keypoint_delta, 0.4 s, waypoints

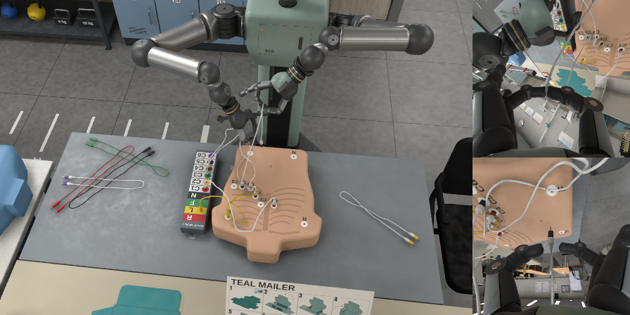R 42 1364 1098, 51 84 -16, 28 1 96, 22, tips 0 -21 129, 23 103 129, 0 19 131, -23 102 129. L 60 1162 1055, -68 69 -27, 69 46 -55, 0, tips 0 2 126, 23 -78 145, 0 -13 127, -23 -77 145. Base. Camera 1571, -2 81 59, 100 2 0

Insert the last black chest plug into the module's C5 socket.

R527510493503499505501498496t500501500i500499500m500499500r500500500 L501500500t500492495i500499500m500514493r500500499
